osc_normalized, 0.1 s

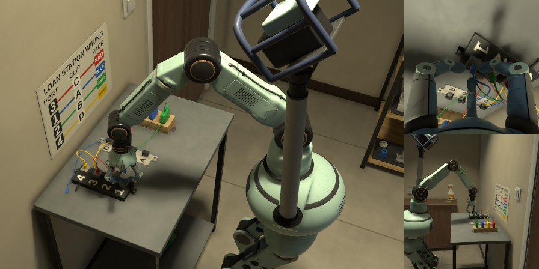R 472 202 54, -1 0 -100, 100 -1 -1, 28, tips 0 -22 133, 20 11 133, -19 11 133. Base. Camera -125 1218 1435, 22 -68 -70, -93 -36 5

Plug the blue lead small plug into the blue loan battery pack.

[-0.045, 0.000, 0.093, 0.000, 0.000, 0.000, 0.63, 0.000, 0.000, 0.000, 0.000, 0.000, 0.000, 0.000, 0.000, 0.000, 0.000, 0.000, 0.000]
